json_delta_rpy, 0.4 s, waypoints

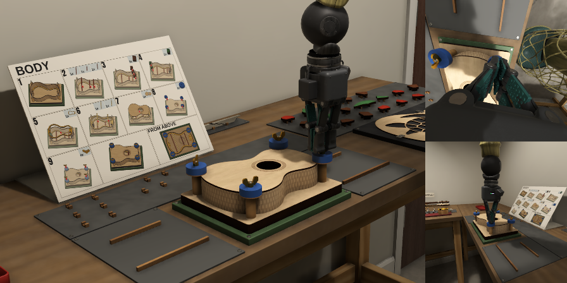R 490 -189 996, 0 1 -100, -92 38 0, 3. Base. Camera -67 938 1437, 56 -76 -33, -82 -58 -4

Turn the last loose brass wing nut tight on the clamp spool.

{"arm": {"position": {"x": -0.7, "y": 0.2, "z": -0.2}, "rotation": {"roll": 0.0, "pitch": 0.1, "yaw": 0.0}, "grip": 0.16}}
